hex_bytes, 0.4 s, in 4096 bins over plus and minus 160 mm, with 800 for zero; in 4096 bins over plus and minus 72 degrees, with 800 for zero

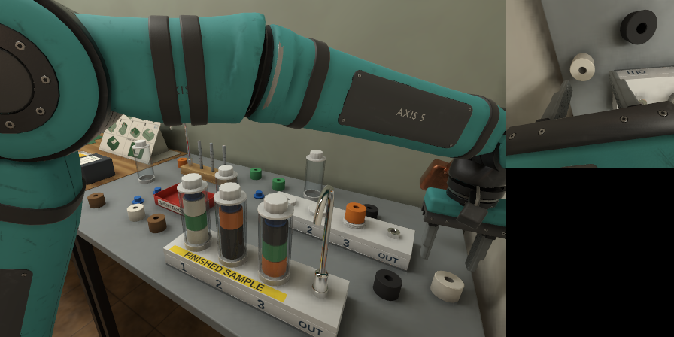R 350 318 360, 1 100 3, -90 -1 44, 58. Camera 396, 0 37 93, 100 1 0

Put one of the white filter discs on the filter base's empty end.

8207C188580280B818794
